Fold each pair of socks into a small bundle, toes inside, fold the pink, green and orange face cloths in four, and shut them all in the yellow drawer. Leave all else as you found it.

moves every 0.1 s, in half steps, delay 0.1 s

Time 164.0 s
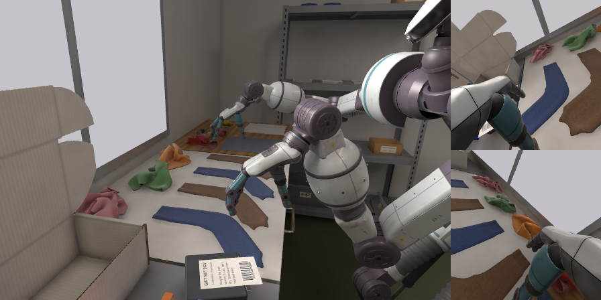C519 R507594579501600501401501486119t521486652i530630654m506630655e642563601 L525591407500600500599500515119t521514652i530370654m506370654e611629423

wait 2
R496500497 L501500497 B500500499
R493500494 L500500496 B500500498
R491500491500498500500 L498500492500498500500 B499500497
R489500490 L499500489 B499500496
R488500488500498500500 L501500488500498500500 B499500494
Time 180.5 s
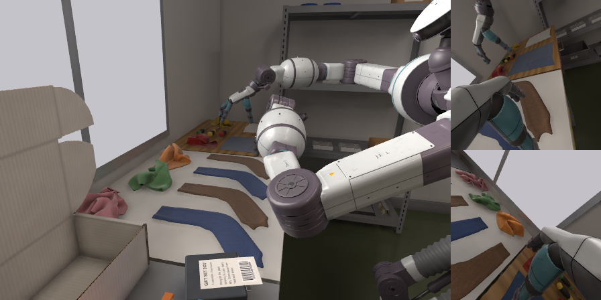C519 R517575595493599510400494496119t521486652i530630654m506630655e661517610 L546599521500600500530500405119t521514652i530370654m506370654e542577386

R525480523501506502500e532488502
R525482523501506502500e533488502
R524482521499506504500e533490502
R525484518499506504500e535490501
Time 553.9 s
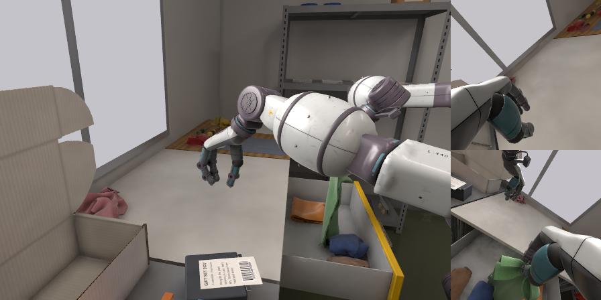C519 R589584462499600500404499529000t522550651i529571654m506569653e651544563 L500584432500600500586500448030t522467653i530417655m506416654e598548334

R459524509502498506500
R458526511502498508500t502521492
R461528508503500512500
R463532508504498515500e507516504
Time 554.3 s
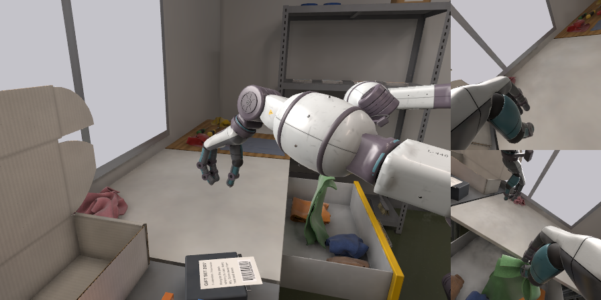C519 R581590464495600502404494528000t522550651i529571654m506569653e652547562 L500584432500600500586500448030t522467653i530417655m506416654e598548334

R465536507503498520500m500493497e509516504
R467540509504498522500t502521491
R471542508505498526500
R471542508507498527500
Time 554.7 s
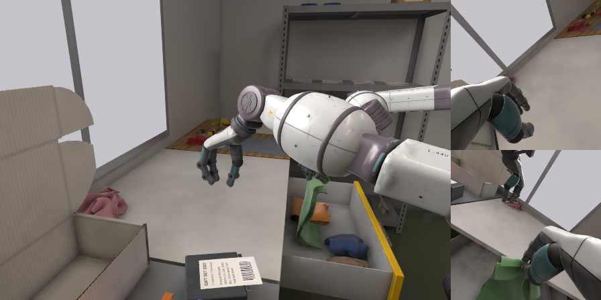C519 R573597466481598505406480526000t522551651i529571654m506569654e654552563 L500584432500600500586500448030t522467653i530417655m506416654e598548334

R473542507508498529500
R473542507506498529500e513532501
R477542506506498531500e515536502
R483544505505498528500e515534500
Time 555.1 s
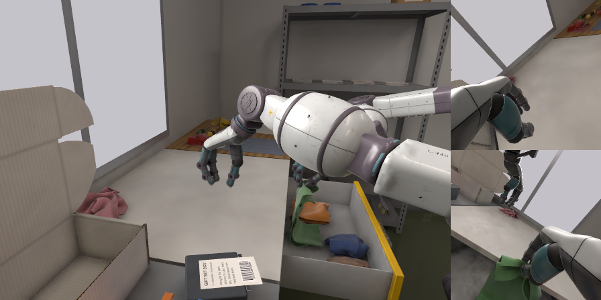C519 R567605468462592510411461523000t522551651i529572655m506569654e656558563 L500584432500600500586500448030t522467653i530417655m506416654e598548334

R490544503504498524500e514536496
R496544501503500520500e512534497
R500546500502500516500e511536495
R500546500504500514500e509532494
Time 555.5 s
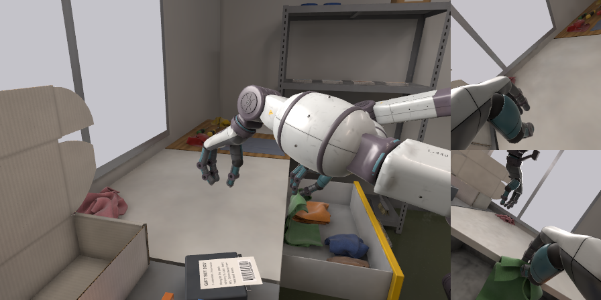C519 R565615468449585513418447521000t522551651i529572655m506569654e658565562 L500584432500600500586500448030t522467653i530417655m506416654e598548334

R499544502503500510500e509528494
R500536500502500508500e507524494
R500524500e505516497
R500514500e502508499
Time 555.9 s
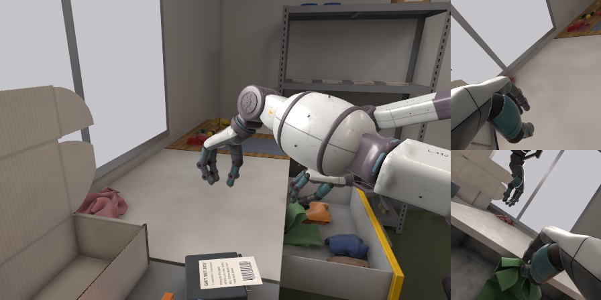C519 R565621469445583514420444520000t522551651i529572655m506569654e659570561 L500584432500600500586500448030t522467653i530417655m506416654e598548334

hold
hold
hold
hold
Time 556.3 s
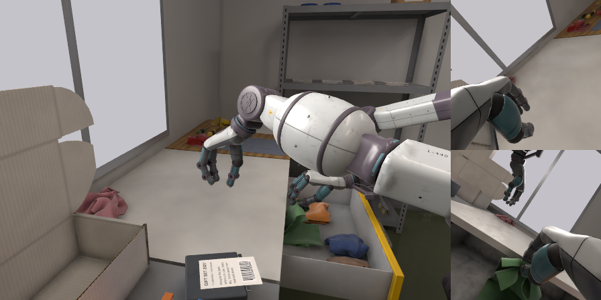C519 R565622469445583514420444520000t522551651i529572655m506569654e659570561 L500584432500600500586500448030t522467653i530417655m506416654e598548334

hold
hold
hold
R506502498498500494500
R512504499497498488500
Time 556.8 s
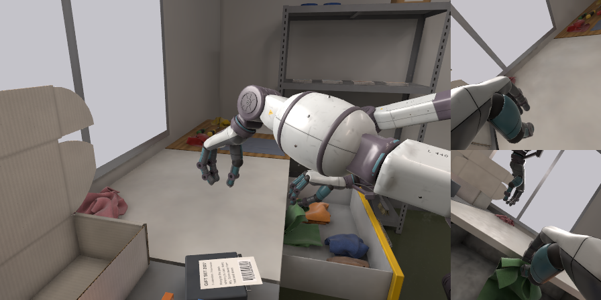C519 R565622469445583514420444520000t522551651i529572655m506569654e659570561 L500584432500600500586500448030t522467653i530417655m506416654e598548334

R516508498495498483500
R518510499496498476500
R518512499495496472500e500480508
R518514499495496472500e499476511
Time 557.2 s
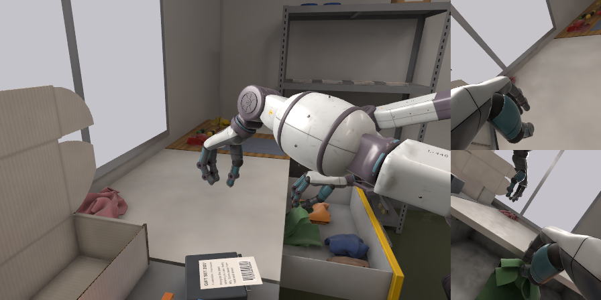C519 R569624468457590511413456521000t522551651i529572655m506569654e660568562 L500584432500600500586500448030t522467653i530417655m506416654e598548334

R520516499493496473500e500480508
R520516499495496472500e500484506
R517514502494496471500e500484506
R516514500494496471500e497484505
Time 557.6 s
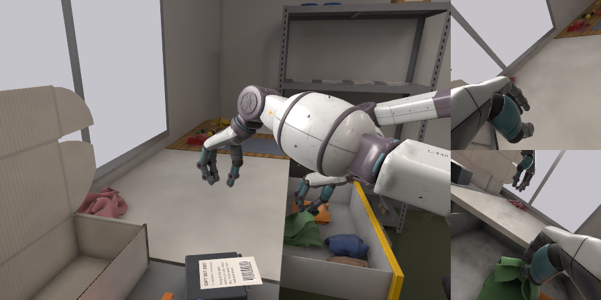C519 R573627468474596506406473520000t523551651i529572655m506569654e660564564 L500584432500600500586500448030t522467653i530417655m506416654e598548335

R516516500494496471500e495484503
R516518500495496472500e494484502
R513520503495498474500
R511522501496498478500
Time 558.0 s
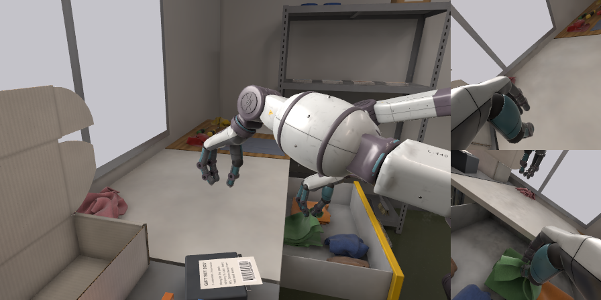C519 R578631467493600501402493518000t523551651i529571654m506569653e659562564 L500584432500600500586500448030t522467653i530417655m506416654e598548334

R509526502497498482500
R506528500498498484500
R506530500498498486500
R504532499497498490500
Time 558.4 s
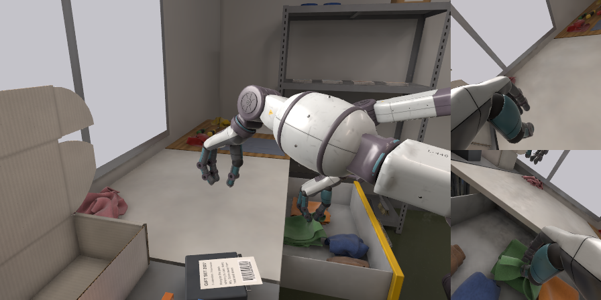C519 R580636468505600499402506517000t523551651i529571654m506568653e659563563 L500584432500600500586500448030t522467653i530417655m506416654e598548334

R502528499498498494500
R500520500499500496500
hold
hold
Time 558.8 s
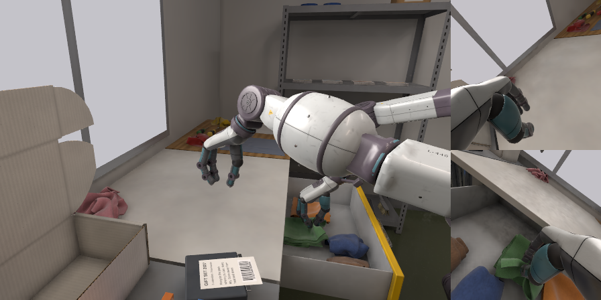C519 R580641468510600498402510516000t523550651i529571654m506568653e659565563 L500584432500600500586500448030t522467653i530417655m506416654e598548334

R500500500
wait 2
R502502499t501519493i501484494m500494498
R504502499t500509497i501491497m500498499
R506502498t499494501i501501500m500506501e498494501
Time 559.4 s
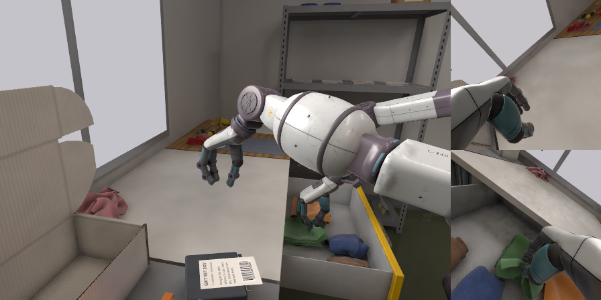C519 R581642468510600498402510516000t523550652i530571654m506568654e659565563 L500584432500600500586500448030t522467653i530417655m506416654e598548334

R504502499t498494501m500504501
R504502499t498490502i500504500m500507501
R504504501t499494501i499503500m500502500
R504502501t500494500i500505500m500504500
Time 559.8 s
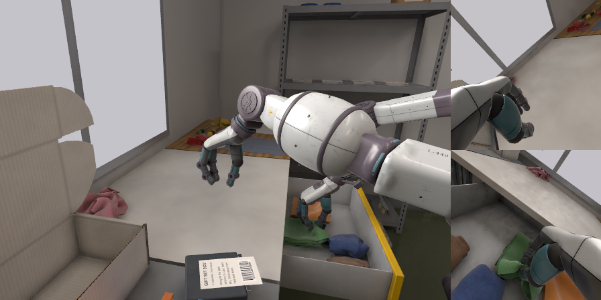C519 R582642467510600498402510516014t521541654i530575655m506575655e659564563 L500584432500600500586500448030t522467653i530417655m506416654e598548334

R504502501t500499500i500501500m500501500
R506502498t500497500i500503500m500504500
R506504498t500499500i500501500m500502500
R504504499t500496500i500505500m500505500
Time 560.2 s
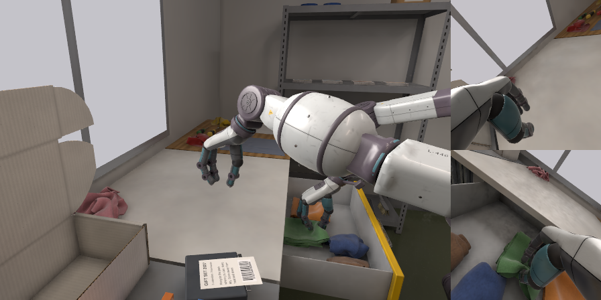C519 R583643467510600498402510516019t521538653i530577655m506578654e659565563 L500584432500600500586500448030t522467653i530417655m506416654e598548334

R504504499t500499500i500501500m500501500
R504502499t500496500i500504500m500503500
R504500501t500494500i500506500m500506500
R504492501t500492500i500508500m500508500
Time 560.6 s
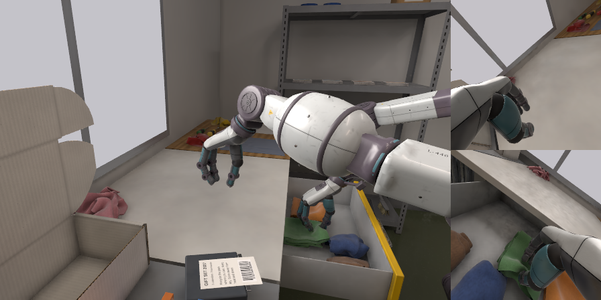C519 R583643467510600498402510516028t521533653i530583655m506583655e660565563 L500584432500600500586500448030t522467653i530417655m506416654e598548334

R506484498
R506470498
R506460498501500502500
R502452501e496474507
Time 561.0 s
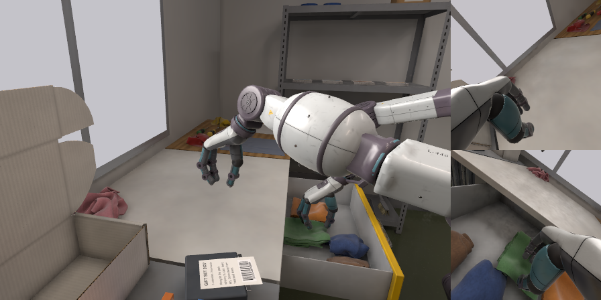C519 R584639467510600498402510516039t521528653i530588655m506588655e660563564 L500584432500600500586500448030t522467653i530417655m506416654e598548334

R502448501501500502500e496470507
R501442504501500502500e496468509
R501438504501498502500e498470509
R500432506501496504500e501466512
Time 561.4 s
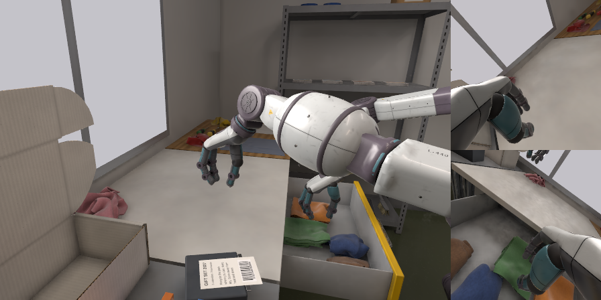C519 R585627467507600498402507516040t521528653i530588655m506588655e660557566 L500584432500600500586500448030t522467653i530417655m506416654e598548334

R499426511501494504500e507462517
R496422516502492506500e510458520
R495422520501492504500e512456522
R492424523501492504500e514456521
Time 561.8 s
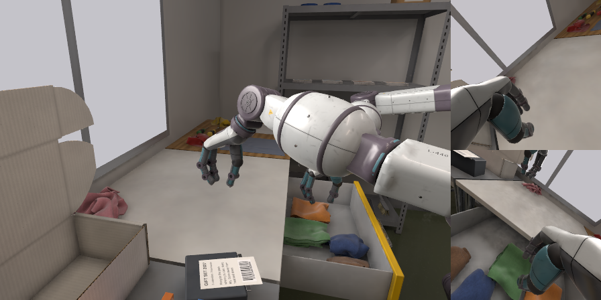C519 R584612470504600499401504511040t521528653i530588655m506588655e661549570 L500584432500600500586500448030t522467653i530417655m506416654e598548334

R486428526501490504500t500501500i500499500m500499500e518458522
R478434533501488502500e521460523
R467432540501488502500m500498500e520460521
R459436548501486502500i500499500e525464524
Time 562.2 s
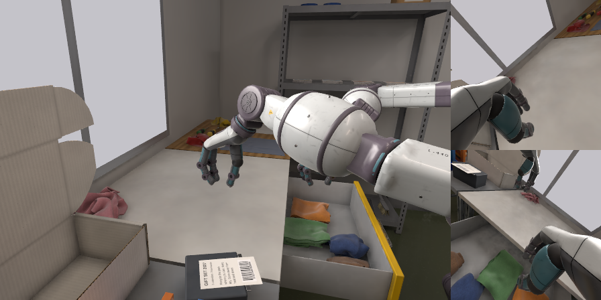C519 R581599475502600500400502505038t521529653i530587655m506587655e665541575 L500584432500600500586500448030t522467653i530417655m506416654e598548334

R454440552499486502500t500501500e527466524
R459452546499488502500
R470464533501492502500
R484484517
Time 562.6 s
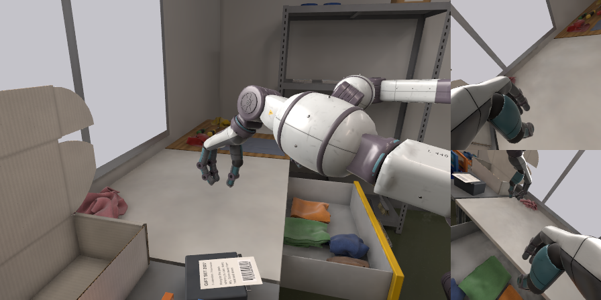C519 R572588485500600500400500496036t521529653i530587655m506586655e669536578 L500584432500600500586500448030t522467653i530417655m506416654e598548334

R493494506500498500500
hold
hold
B501500500
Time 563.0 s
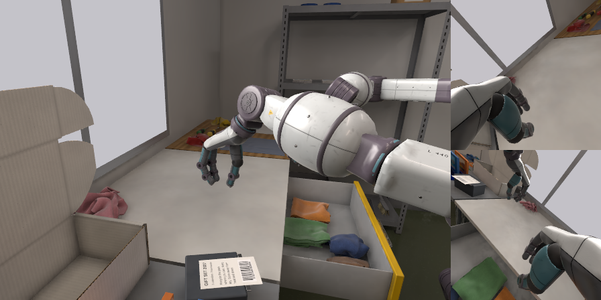C519 R571587486500600500400500494036t521529653i530587655m506586655e669535578 L500584432500600500586500448030t522467653i530417655m506416654e598548334

B508500500
B520500500
B536500500
B550500500
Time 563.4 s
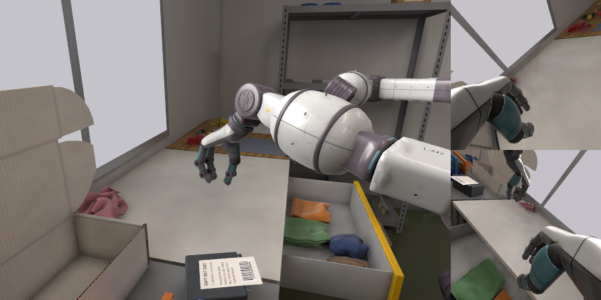C519 R566586487499600500400499495036t521529653i530586654m506586654e663535580 L495583434499600500586501448030t522467653i530417655m506416654e591548336

B560500499
B564500499
B565500500
B561500500
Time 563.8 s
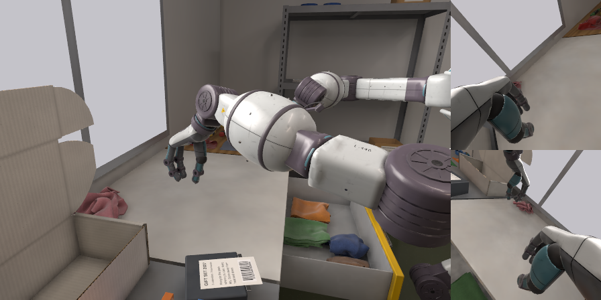C519 R537587495500600500400500495036t521530653i530586655m506586654e639535586 L466584441500600500586500448030t522467653i530417655m506416654e567548342

B553500500
B541500499
B527500500
R508494498501500502500 B512500500
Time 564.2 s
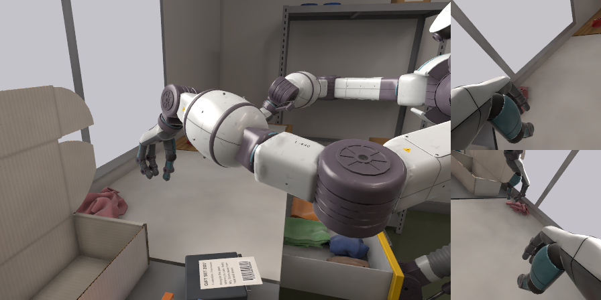C519 R521587499501600500400501495036t521530653i530586655m506586654e621535590 L450585445501600500585499448030t522467653i530417655m506416654e549548347

hold
hold
hold
hold
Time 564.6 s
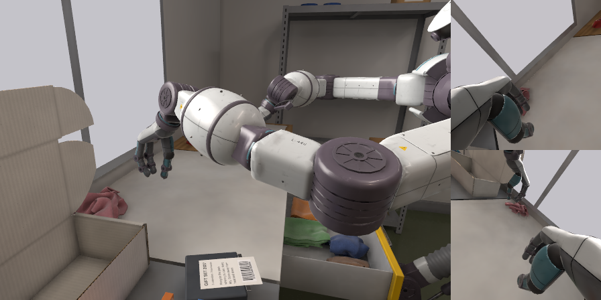C519 R523586498500600500400500495036t521530653i530586655m506586654e621535590 L452584444500600500585500448030t522467653i530417655m506416654e549548346

hold
hold
hold
hold
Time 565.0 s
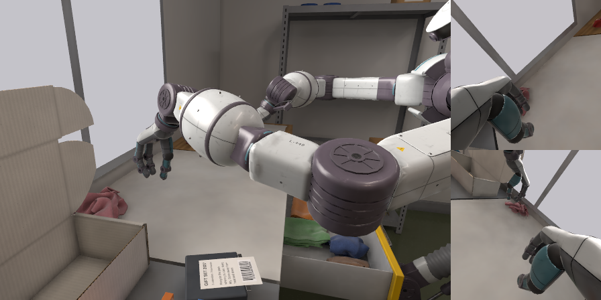C519 R523587498500600500400500495036t521530653i530586655m506586654e621535590 L451584444500600500585500448030t522467653i530417655m506416654e549548346

hold
hold
L483510498500496500500
L468516496501490502500m500501500
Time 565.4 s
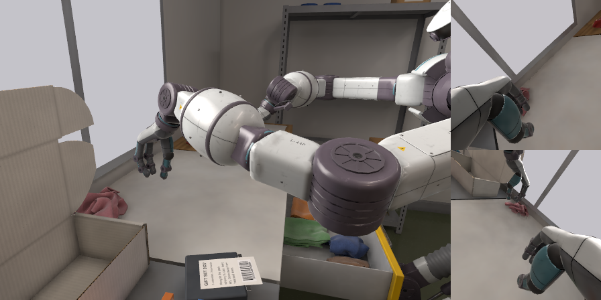C519 R523587498500600500400500495036t521530653i530586655m506586654e621535590 L450585444500600500586500450030t522467653i530417655m506416654e549548347

L449528495501484502500
L438534494501480504500
L429540492501478504500
L428538493501478504500
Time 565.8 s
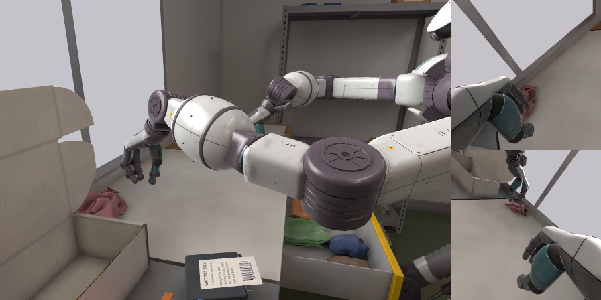C519 R523587498500600500400500495036t521530653i530586655m506586654e621535590 L439591443499600501592502460029t522467653i530417655m506417654e547550354

L428538493502478506500t500498500i500503499e487502551
L431534492502480506500t500500501i500501500
L445528494502484506500t500499500i500502500
L460520496499488504500t499500500i500499500
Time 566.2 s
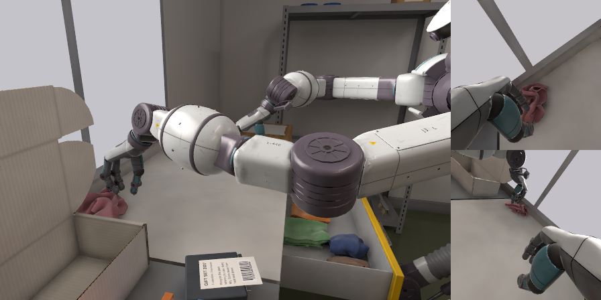C519 R523587498500600500400500495036t521530653i530586655m506586654e621535590 L426598442497600502596503472028t522466653i530419655m506417654e545551365

L479512498499492504500i500499500
hold
Lt500501500
hold
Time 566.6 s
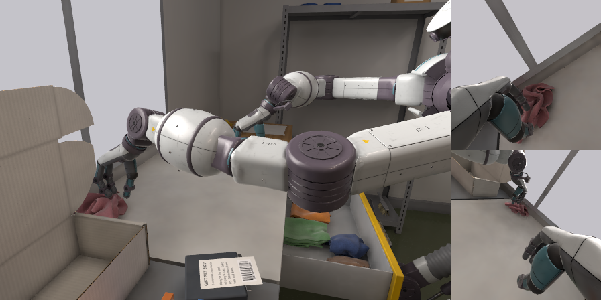C519 R523587498500600500400500495036t521530653i530586655m506586654e621535590 L423599442495600501597505476028t521466653i530418655m506417654e544551367

hold
L499504504t500499500i500501500
L499510511t501495499i500503499m500501500
L499518519t500497500i500502500m500503500
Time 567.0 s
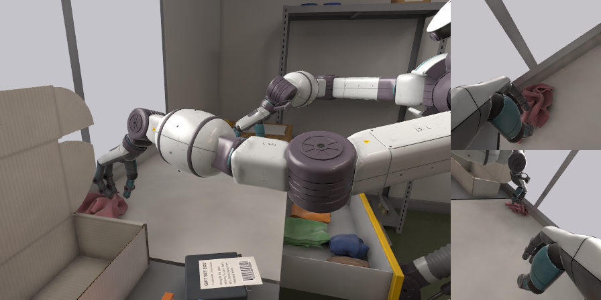C519 R523587498500600500400500495036t521530653i530586655m506586654e621535590 L423600442495600501597505476027t521465653i530419654m506417654e544551368

L498524523t501496500i500502500m500501500
L497526526t501490498i500507499m500503499
L497526526t500500501i500501500m500502500
L498522521t500497499i500502499
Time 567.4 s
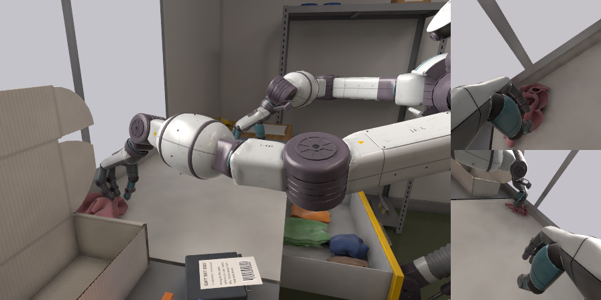C519 R523587498500600500400500495036t521530653i530586655m506586654e621535590 L422605447495600501597505476015t522458652i530424654m506421654e544553373

L498518517t499505501i500497501
L499510511
L500508506
hold
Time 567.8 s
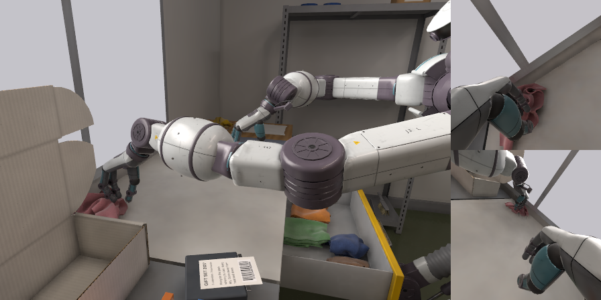C519 R523587498500600500400500495036t521530653i530586655m506586654e621535590 L422608450495600501597505476021t521462653i530421655m506421654e544554376

hold
hold
L504504499
L510510497
L511516495
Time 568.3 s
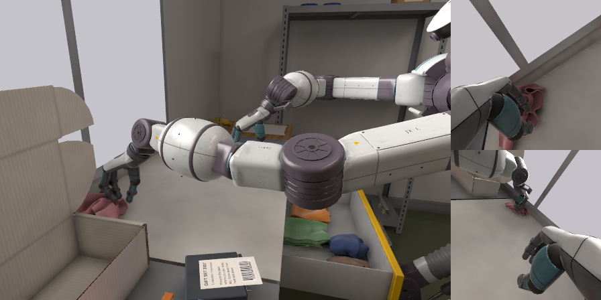C519 R523587498500600500400500495036t521530653i530586655m506586654e621535590 L423609450495600501597505476021t521463653i530421655m506421654e544555375

L509520495
L505522497
L502522499
L496514501
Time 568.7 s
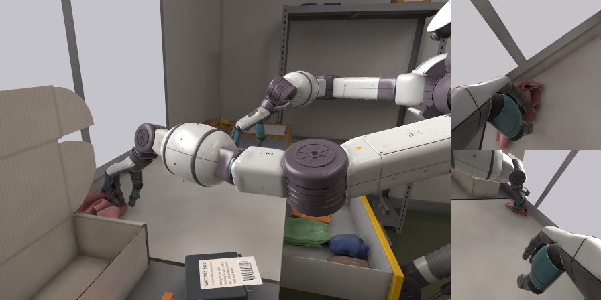C519 R523587498500600500400500495036t521530653i530586655m506586654e621535590 L424612449495600501597505476021t521463653i530421655m506421654e545557373

L492510502
L490510503m500499501
L490510503m500498502
L492514502m500497502
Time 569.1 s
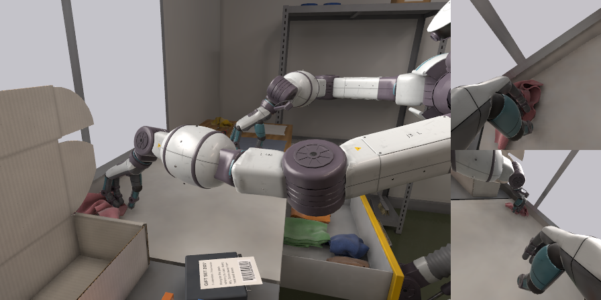C519 R523586498500600500400500495036t521530653i530586655m506586654e621535590 L423613449495600501597506476020t521463653i530422655m506424653e545557376

L496518501m500496502
L498518501m500495502e497498505
Lm500494503
hold
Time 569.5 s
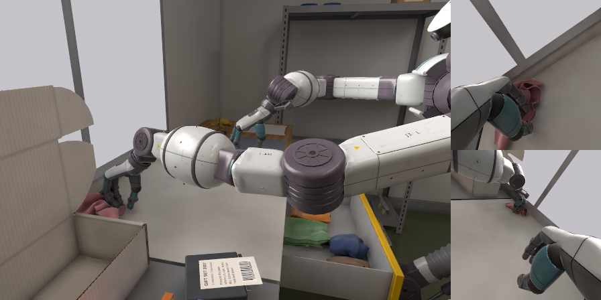C519 R523586498500600500400500495036t521530653i530586655m506586654e621535590 L422614450494600501597506476019t521463653i530422654m506424653e544556376

Lm500493503
Li500498500
Lm500492504
Lm500492504
L500516500502500501500m500491504
L500514500504500507500i500499501
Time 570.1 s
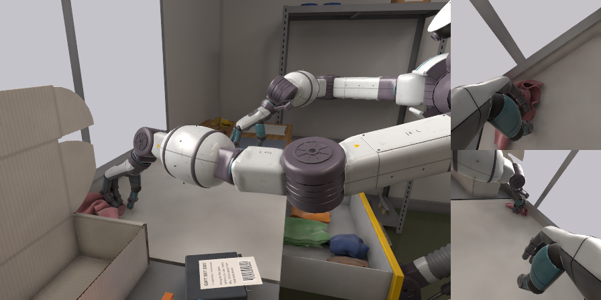C519 R523586498500600500400500495036t521530653i530586655m506586654e621535590 L422614450492600502597508476021t521463653i530421654m506422654e545557376

L501514498503500512500
L499514498504500514500m499492503
L500514500505500509500t500498500i500503499m500501500
L498512501t500496499i500504499m500503499
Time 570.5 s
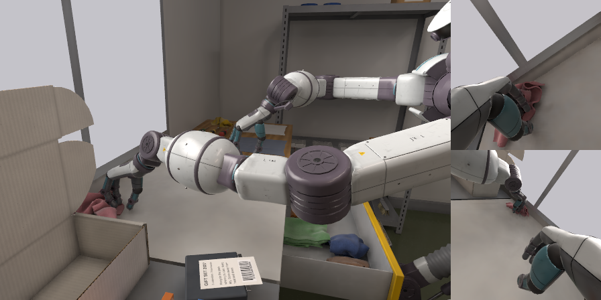C519 R523586498500600500400500495036t521530653i530586655m506586654e621535590 L422614450483598504596517476021t521462653i530422655m506420655e546560370

L496510499t500499500
L494510502t500497500i500503500m500505500
L494510502t501495499i500502499m500502500
L496510501t500501500i500500501m500500501
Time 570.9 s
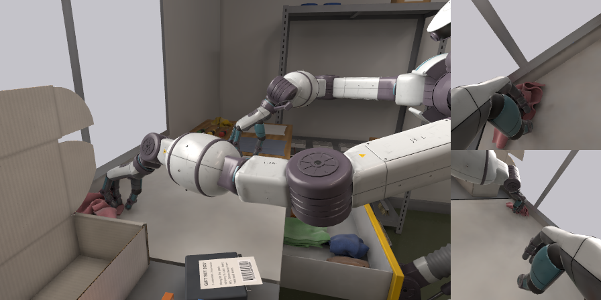C519 R523586498500600500400500495036t521530653i530586655m506586654e621535590 L421614450483599504596517476012t522458652i530426654m506424654e546560371

L496510501t500499501i500502501
L496510501t499499501i500503501
L494510502t500496500i500506500m500498501
L494510502t500495500i500506500
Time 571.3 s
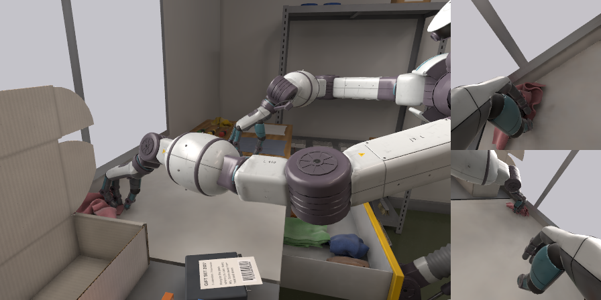C519 R523586498500600500400500495036t521530653i530586655m506586654e621535590 L421614450483599504596517476010t521457653i530429655m506425653e546560372

L494510502t500495500i500506500
Lt500496500i500506500
Lt500495500i500507499
Lt500495500
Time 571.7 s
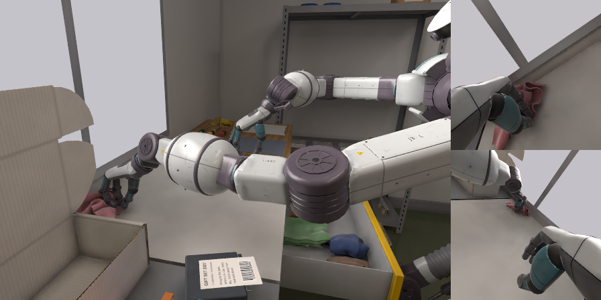C519 R523586498500600500400500495036t521530653i530586655m506586654e621535590 L420614450483599504596517476000t521452654i530436655m506426653e546560372

Lt500495500
Lt500493499
Lt501491497i500507498m500499501
Lt502484494i499512495m500502500
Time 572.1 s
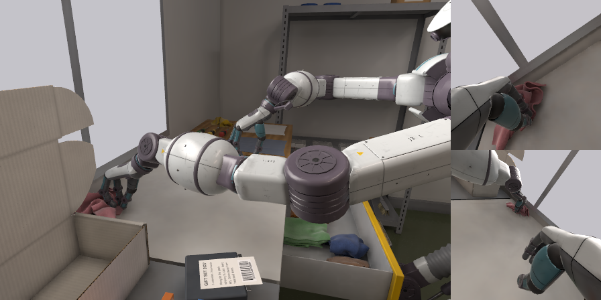C519 R523586498500600500400500495036t521530653i530586655m506586654e621535590 L420614450483599504596517476000t521449654i530436655m506426653e546560372

Lt503476490i498519492m500505499
L500510500499500498500t504473488i498521491m500505498
L501508502491500498500t505474489
L501506502482500496500
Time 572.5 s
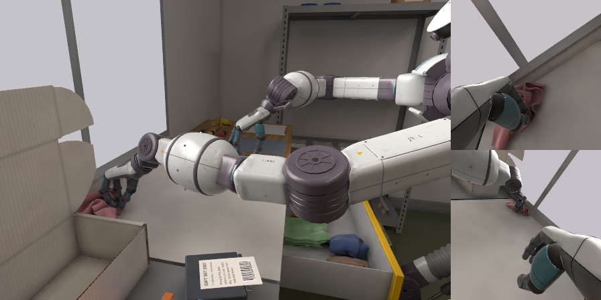C519 R523587498500600500400500495036t521530653i530586655m506586654e621535590 L420614450483599502596517476000t519445652i530436655m506430651e545559373

L500504506474498495500
L500504506465496493500m500502500
L500500506465496493500
L499500504467496494500
